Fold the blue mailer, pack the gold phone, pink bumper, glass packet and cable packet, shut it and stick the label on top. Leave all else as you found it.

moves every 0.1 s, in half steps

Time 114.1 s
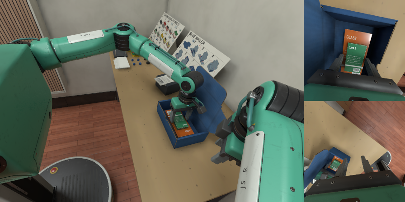C543 R553593302495599515454511412044e511562215 L545630366500600500405500470069e472561423

R502474532502518506500 L489404514497500500460e486450509
R507454556506532511500 L478420546490500498460
R513440577509544514500 L466458582482500494460
R516432590510552515500 L460486602477500493460
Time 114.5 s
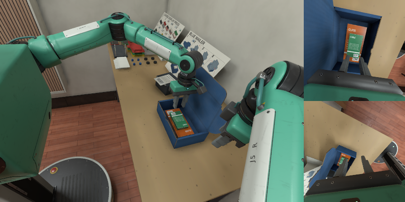C543 R555584312492598521435511424044e515558225 L541615374502600494405500470023e464554433

R516430595511552517500e517462581 L460498600477500493477e426526596
R519436593511550517500 L467500576483500495500
R526448592511546517500 L476498550489500496500
R534468596510538515500 L488498523
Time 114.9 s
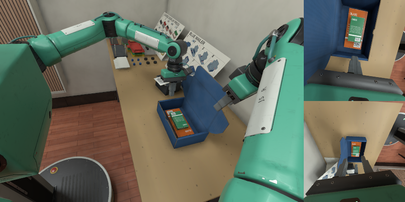C543 R560572332489595531412505453044e517551242 L534615391506598481405500470000e451558450

R538482598511530514500 L496500508
R533490582509522511500
R523494556505514506500
R509496526504506502500
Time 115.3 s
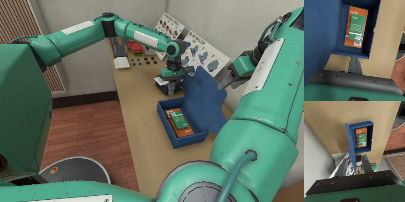C543 R567569349486592537405498469044e518549260 L534615392506598480405500470000e450559451

R501498507
hold
hold
hold
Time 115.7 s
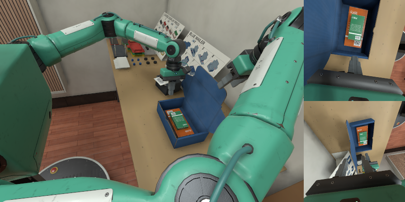C543 R568569350487591539405499470044e518549261 L534615392506598480405500470000e450559451

hold
R501514504501500502500 L500518500
R505532509 L504536499500498500500
R501546514501500502500 L504542499
